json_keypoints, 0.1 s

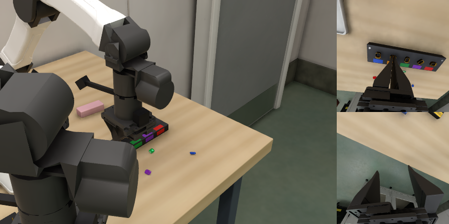R 397 -295 972, -3 2 -100, -5 100 2, 75. L 402 111 887, -3 2 -100, 58 81 0, 3. Camera 604 -558 1400, -10 84 -54, 99 14 2
{"right": {"points": [400.4, -296.8, 1091.9, 399.3, -342.2, 971.1, 394.9, -247.3, 972.8]}, "left": {"points": [405.1, 109.1, 1006.7, 408.3, 120.5, 886.7, 394.8, 101.8, 886.8]}}

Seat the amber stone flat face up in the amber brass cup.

{"right": {"points": [400.4, -296.8, 1091.8, 399.2, -342.2, 971.0, 394.7, -247.3, 972.7]}, "left": {"points": [405.0, 109.1, 1008.4, 407.9, 120.6, 888.5, 394.4, 101.9, 888.6]}}
